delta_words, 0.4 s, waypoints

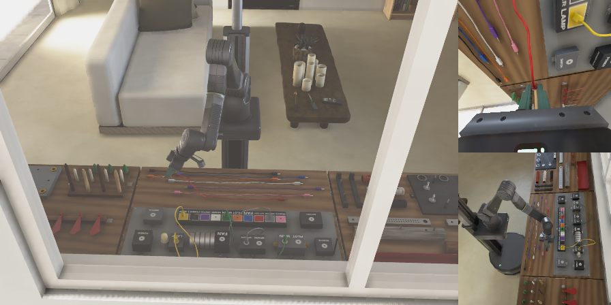R -249 1256 1421, -49 87 8, -18 0 -98, 11. Base. Camera 1422, 0 63 78, 100 0 0

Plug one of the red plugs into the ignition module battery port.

R right 139 up 36 near 48 tipnear 6 cw 8 tipright 23 close 11 B500500500
